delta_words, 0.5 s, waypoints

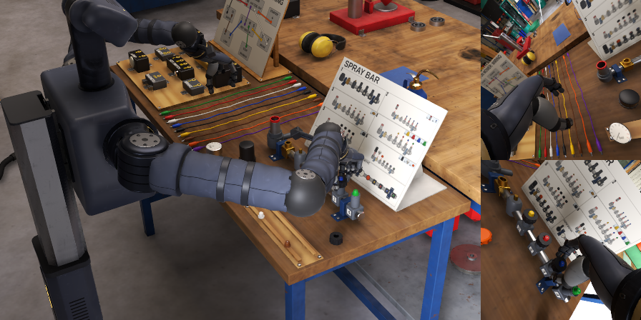R 218 1035 1453, 0 100 -2, 55 1 84, 34, tips 14 22 125, 24 71 125, 6 71 126, -10 41 61, -22 40 57. L -103 923 1823, 0 100 0, -80 0 -61, 60, tips 15 -9 124, 24 -84 125, 6 -85 126, -10 -40 66, -21 -39 60. Base. Camera 1985, -3 55 84, 100 5 0

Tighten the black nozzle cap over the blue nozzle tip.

R right 2 up 2 away 1 tipaway 1 ccw 40 tipleft 1 close 3t501504500i499498500m500497500r500500504l500500502 L right 0 close 1t500500500i500500500m500500500r500500500l499500499 B500500500
